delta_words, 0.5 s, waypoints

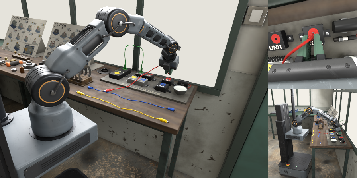R 223 332 963, 21 87 45, 90 1 -44, 11. Base. Camera 425, 3 43 90, 100 -7 0

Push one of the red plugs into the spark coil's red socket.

R down 18 tipaway 0 close 11 B500500501
